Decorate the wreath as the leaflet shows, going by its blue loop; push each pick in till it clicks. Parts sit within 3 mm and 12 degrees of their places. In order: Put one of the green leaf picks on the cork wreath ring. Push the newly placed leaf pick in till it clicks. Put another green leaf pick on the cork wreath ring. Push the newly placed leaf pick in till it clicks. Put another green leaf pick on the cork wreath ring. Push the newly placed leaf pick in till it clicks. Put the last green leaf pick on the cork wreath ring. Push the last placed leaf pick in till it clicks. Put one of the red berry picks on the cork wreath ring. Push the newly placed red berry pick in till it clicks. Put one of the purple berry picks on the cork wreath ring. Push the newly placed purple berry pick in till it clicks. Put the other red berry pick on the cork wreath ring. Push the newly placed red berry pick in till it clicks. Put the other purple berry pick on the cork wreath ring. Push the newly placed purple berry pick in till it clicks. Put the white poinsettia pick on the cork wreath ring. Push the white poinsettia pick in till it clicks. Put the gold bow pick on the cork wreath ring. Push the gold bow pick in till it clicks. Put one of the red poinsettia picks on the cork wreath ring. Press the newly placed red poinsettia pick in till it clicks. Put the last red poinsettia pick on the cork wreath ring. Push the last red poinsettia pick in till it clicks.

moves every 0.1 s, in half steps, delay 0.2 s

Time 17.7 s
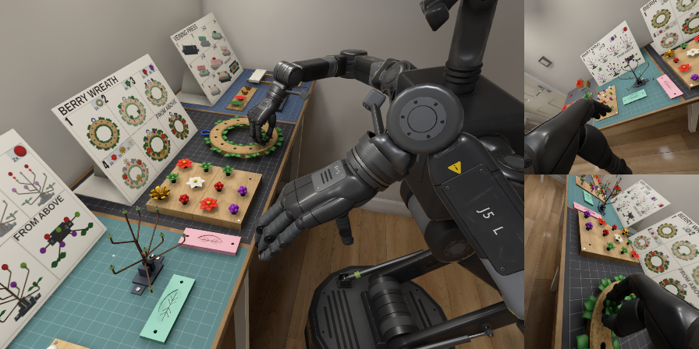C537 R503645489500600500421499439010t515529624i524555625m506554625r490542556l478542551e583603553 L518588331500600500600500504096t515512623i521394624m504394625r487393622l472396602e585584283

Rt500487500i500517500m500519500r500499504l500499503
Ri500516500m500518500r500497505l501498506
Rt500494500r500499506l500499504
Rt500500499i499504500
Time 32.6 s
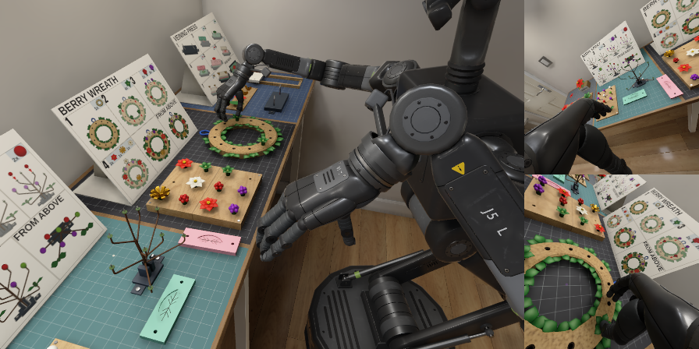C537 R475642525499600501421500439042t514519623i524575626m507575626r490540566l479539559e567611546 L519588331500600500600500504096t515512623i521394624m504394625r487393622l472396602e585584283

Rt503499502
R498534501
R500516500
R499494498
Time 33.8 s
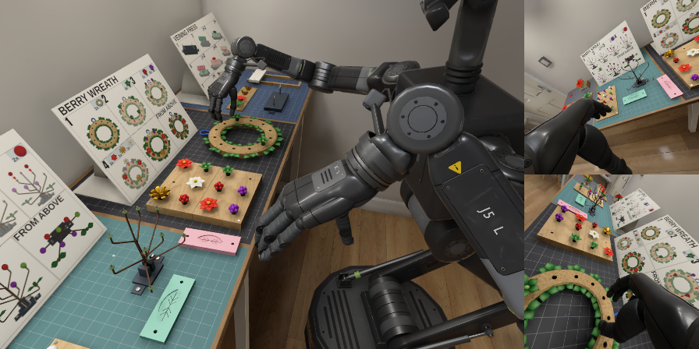C537 R471633502500600501438500421042t516518624i524575626m507575626r490540566l479539559e552611537 L518588331500600500600500504096t515512623i521394624m504394625r487393622l472396602e585584283

R485498398498468501500
R485498398500468500500
R483500399500468500500
R483500399500470500500
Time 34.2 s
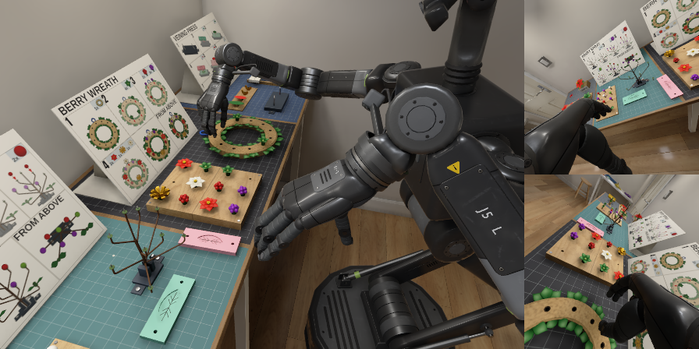C537 R467632480500600500459500409042t515518625i524575626m507575626r490540566l479539559e539613524 L518588331500600500600500504096t515512623i521394624m504394625r487393622l472396602e585584283

R485506404500472500500
R488514416499474503500
R492526440499482503500
R495532467500490500500
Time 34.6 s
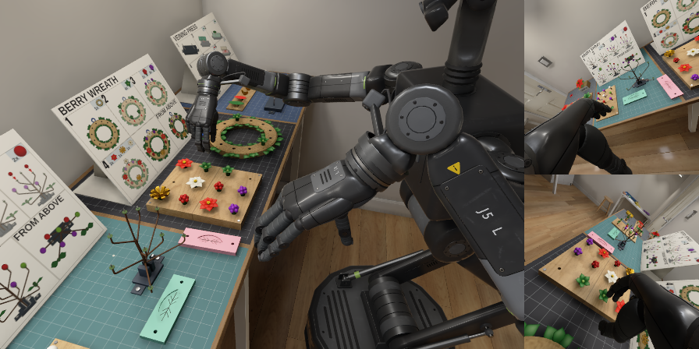C537 R463634458501600500481500402042t515518625i524575626m507575626r490540566l479539559e529612509 L518588331500600500600500504096t515512623i521394624m504394625r487393622l472396602e585584283

R500534489
R500532500
R501532502e507510506
R503528501
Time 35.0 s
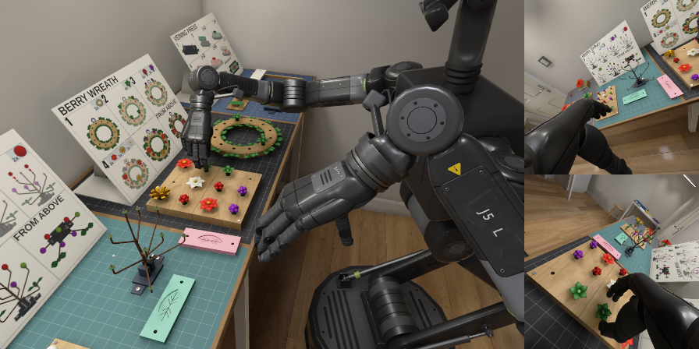C537 R462641452500600500487501401042t515518625i524575626m507575626r490540566l479539559e529615506 L518588331500600500600500504096t515512623i521394624m504394625r487393622l472396602e585584283

hold
R501502502
R501498502
hold
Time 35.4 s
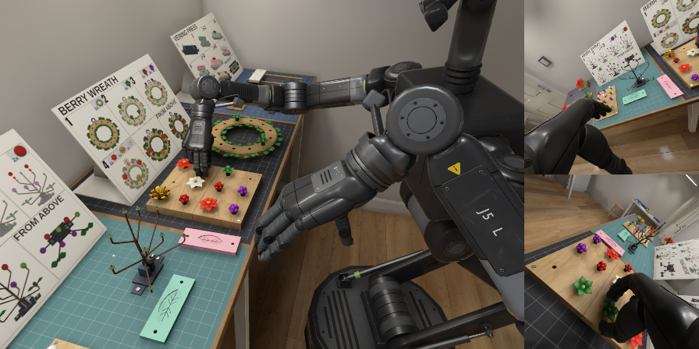C537 R462645452500600500487500401042t515518625i524575626m507575626r490540566l479539559e529616506 L518588331500600500600500504096t515512623i521394624m504394625r487393622l472396602e585584283

hold
hold
R502498504
R502500506
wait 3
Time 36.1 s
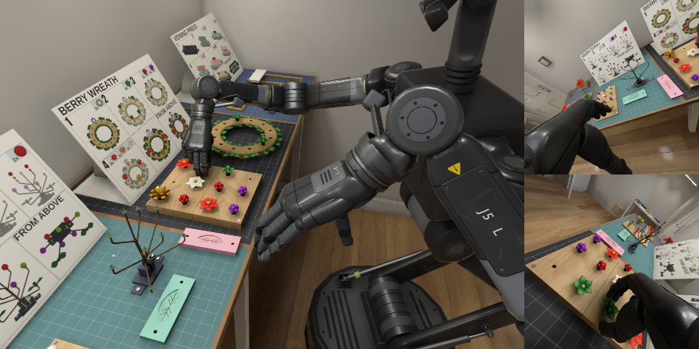C537 R462646452500600500487500401042t515518625i524575626m507575626r490540566l479539559e529616507 L518588331500600500600500504096t515512623i521394624m504394625r487393622l472396602e585584283

R503496501t500506500i500494500m500494500
hold
Rt500506500i500493500m500494500
Rt500505500i500493500m500494500
Rt500505500i500493500m500494500
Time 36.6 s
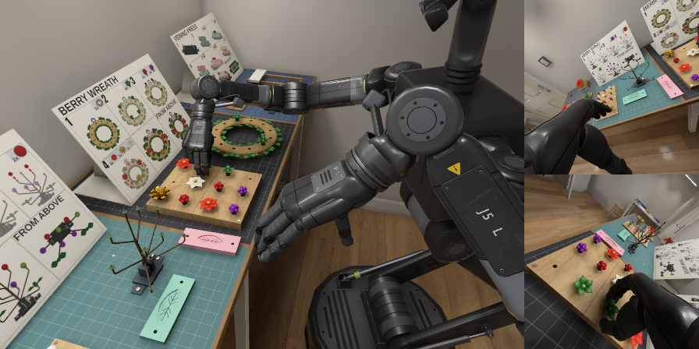C537 R462646452500600500487500401031t515523625i524569626m507569626r490540566l479539559e529616507 L518588331500600500600500504096t515512623i521394624m504394625r487393622l472396602e585584283

Rt500505500i500493500m500494500
Rt500505500i500493500m500494500
Rt500505500i500493500m500494500
Rt500506499i500493499m500494499
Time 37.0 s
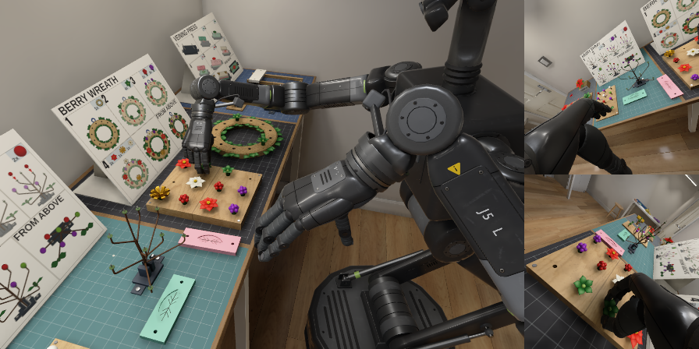C537 R462646452500600500487500401018t515529625i524561626m507562626r490540566l479539559e529616507 L518588331500600500600500504096t515512623i521394624m504394625r487393622l472396602e585584283

Rt500500499i500498499m500494499
Rm500494499
Rt500506499i499497499m500499499
Rt501512498i499494499m499499499r500500498l500500498
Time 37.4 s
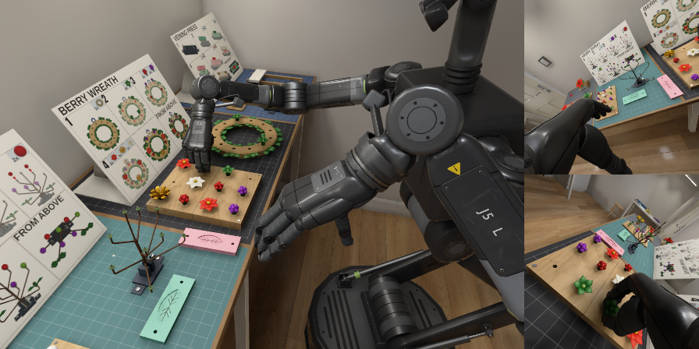C537 R462646452500600500487500401012t515529624i524557625m507556625r490540566l479539559e529616507 L518588331500600500600500504096t515512623i521394624m504394625r487393622l472396602e585584283

Rt500510498i499496499m499500499r500500497
R503488501i499495499m500497499l500500497
R503470501i499494498r500500497
R506452508498502501500r500500497l501501498
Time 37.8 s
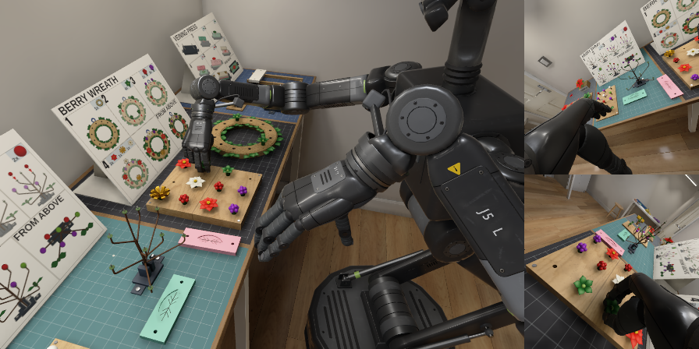C537 R462645452500600500487500401007t515534624i524556626m506557625r490540564l479539557e529616507 L518588331500600500600500504096t515512623i521394624m504394625r487393622l472396602e585584283

R515438520500506500500t501507498r500500497l501501498
R533440542500514500500r500500497l501501498
R553456564500524500500t502508498r500500497l500500498
R565476581500530500500l500500498
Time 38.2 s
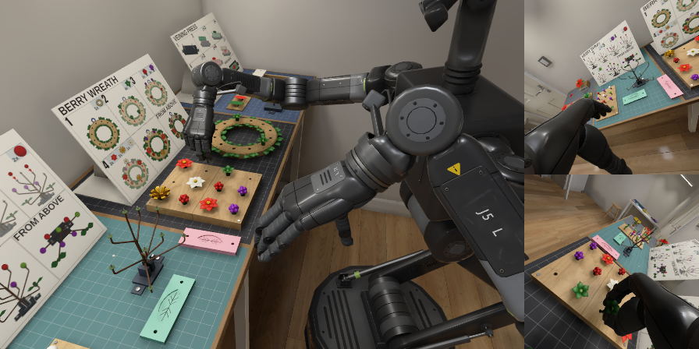C537 R465633456500600500482500402007t515534624i524555625m507556625r491540560l479540554e531612512 L518588331500600500600500504096t515512623i521394624m504394625r487393622l472396602e585584283

R568488589500532500500t502509498i498494498m499497498r499501498l500500498
R570496588499530498500t502510497m499496498l500501498
R568500584499530498500r500501499
R569500586500532500500i498493497m500497499r500501499
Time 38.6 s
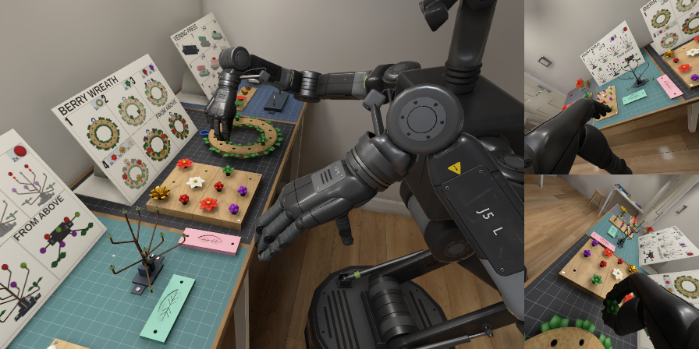C537 R479630474500600500460500408007t515534624i524555625m506556624r490541558l479541552e547615532 L518588331500600500600500504096t515512623i521394624m504394625r487393622l472396602e585584283

R569498586500532500500
R569498586499530498500e615450571
R570500588499532498500r500501499
R566502585500530500500
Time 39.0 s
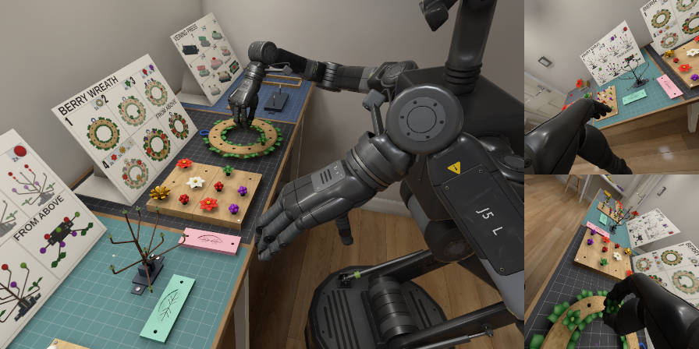C537 R494631493500600500439500421006t515534624i523555625m506556625r490541557l479541551e570609548 L518588331500600500600500504096t515512623i521394624m504394625r487393622l472396602e585584283

R563508577500528500500
R553516562500524500500
R534526544500516500500
R518526527500510500500
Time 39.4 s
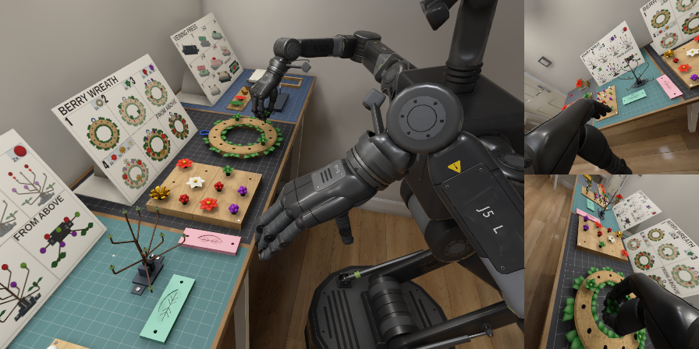C537 R508633509500600500424500435006t515534624i523555625m506556625r490542556l479541551e596581556 L518588331500600500600500504096t515512623i521394624m504394625r487393622l472396602e585584283

R507516512
hold
hold
hold
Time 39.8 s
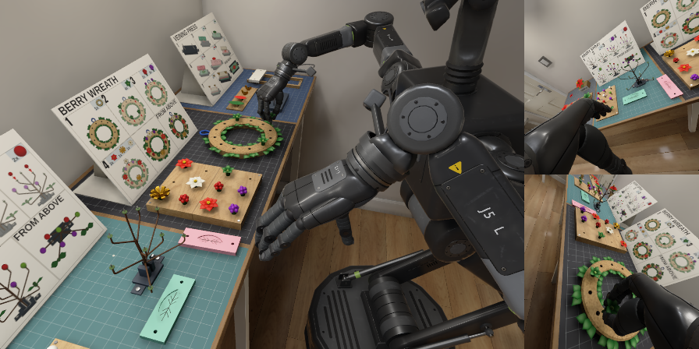C537 R510637513500600500421500438006t515534624i523555625m506556625r490542556l479541551e599574555 L518588331500600500600500504096t515512623i521394624m504394625r487393622l472396602e585584283

Rt501509498r499501499l500501500
hold
R497498499
hold
R499498498
hold
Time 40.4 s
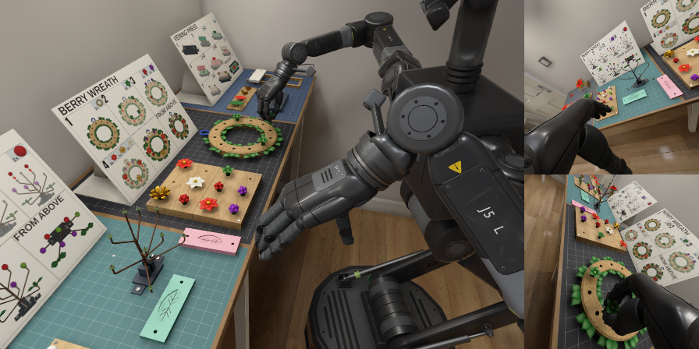C537 R509637513500600500421500438006t515534624i523555625m506556625r490543556l478542551e599575555 L518588331500600500600500504096t515512623i521394624m504394625r487393622l472396602e585584283

hold
R499516498
R499532498
R499532498
R500522500
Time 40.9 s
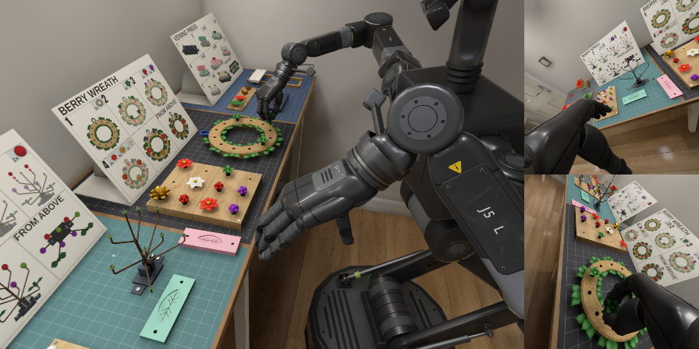C537 R509639513500600500421500438006t515534624i523555625m506556625r489543556l478542551e598576555 L518588331500600500600500504096t515512623i521394624m504394625r487393622l472396602e585584283

R500520500
R500518500
R500512500
hold
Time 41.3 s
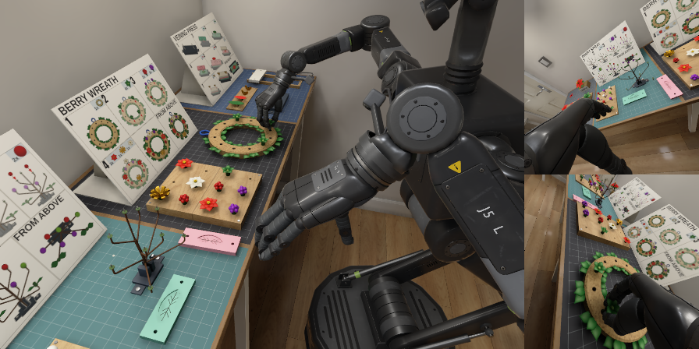C537 R509645513500600500421500438006t515534624i523555625m506555625r489543556l478542551e597578556 L518588331500600500600500504096t515512623i521394624m504394625r487393622l472396602e585584283

hold
hold
Rt500505499i500496499m500499500
Rt501500500i500499500m500499500
Rt500499500i500501500m500501500
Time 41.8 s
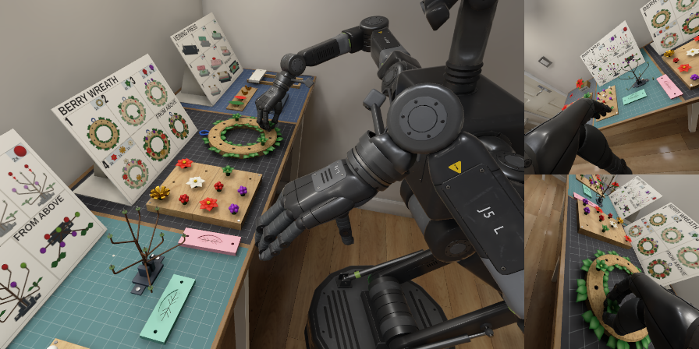C537 R509646513500600500421500438006t515534624i523555625m506556625r489543556l478542551e597578556 L518588331500600500600500504096t515512623i521394624m504394625r487393622l472396602e585584283

Rt500498500i499502500m500502500
Rt500498500i499503500m500503500
Rt500498500i500503500m500503500
Rt500492500i500511500m500510500r500499504l501498502
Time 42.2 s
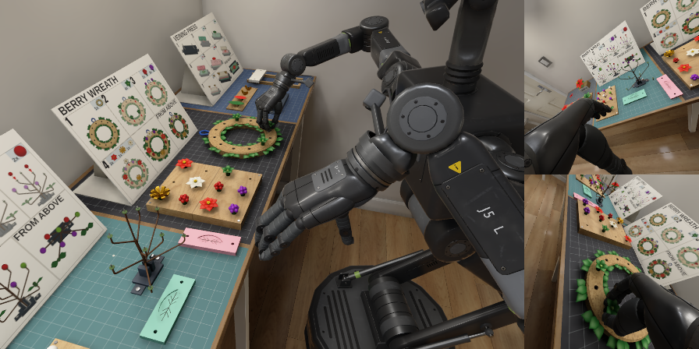C537 R509646513500600500421500438011t515531624i523557625m506558625r489543556l478542551e597578556 L518588331500600500600500504096t515512623i521394624m504394625r487393622l472396602e585584283

Rt500487500i501516500m500515500l500499503
Rt500488500i500515500m500515500r500498507l501498505
Rt500494500l500499503
Rt500498500r500500504
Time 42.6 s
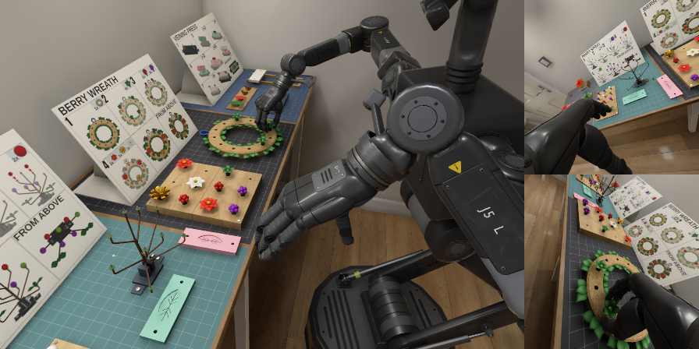C537 R509646513500600500421500438036t515520624i524572625m506572625r490542560l478541554e597578556 L518588331500600500600500504096t515512623i521394624m504394625r487393622l472396602e585584283

Rr500500502l500500502
Rr500500502
hold
R500492500r500500502l500500502
R500480500r500499501
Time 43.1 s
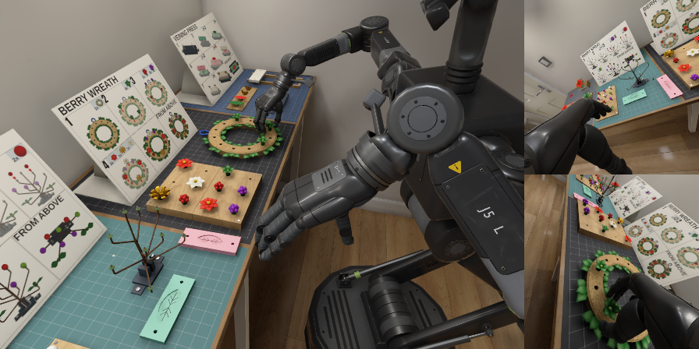C537 R509646513500600500421500438042t515518624i523575625m506575625r490541565l478540557e597578556 L518588331500600500600500504096t515512623i521394624m504394625r487393622l472396602e585584283

R498472496l501500501
R494472492
R486478487l501499501
R477490482
